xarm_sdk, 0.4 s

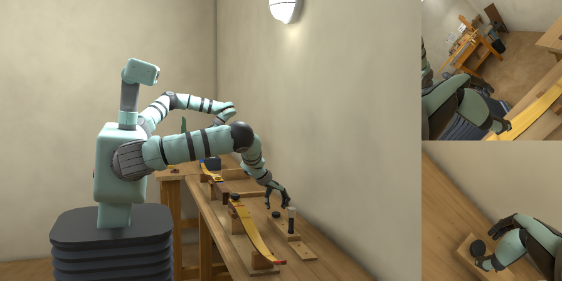R 579 -24 76, 0 -1 -100, 100 0 0, 44, tips 12 11 104, 18 67 105, 3 68 105. L 410 476 218, 1 0 -100, 100 -1 1, 58, tips 13 -4 105, 17 -74 105, 3 -75 106. Base. Camera 82 -1309 583, 19 97 -18, 98 -19 -1
right.set_servo_cartesian([579.0, -23.5, 75.7, 179.9, 0.4, 90.0])
right.set_gripper_position(466)
right.move_thumb(12.2, 10.5, 104.3)
right.move_index(17.8, 67.1, 104.9)
right.move_middle(3.0, 67.6, 105.0)
left.set_servo_cartesian([409.6, 475.6, 217.7, 179.5, -0.2, 89.2])
left.set_gripper_position(614)
left.move_thumb(13.0, -3.7, 104.6)
left.move_index(17.2, -74.1, 105.2)
left.move_middle(3.0, -74.9, 105.7)
base.move(0.0, 0.0, 0.0)

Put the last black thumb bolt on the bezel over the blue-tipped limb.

right.set_servo_cartesian([580.5, -22.7, 55.9, 180.1, -0.2, 90.0])
right.set_gripper_position(468)
right.move_thumb(12.2, 9.7, 104.3)
right.move_index(17.6, 66.8, 104.9)
right.move_middle(3.0, 67.6, 104.9)
left.set_servo_cartesian([409.3, 475.6, 217.8, 179.4, -0.3, 89.2])
left.set_gripper_position(616)
left.move_index(17.2, -73.8, 105.1)
left.move_middle(3.0, -75.0, 105.7)
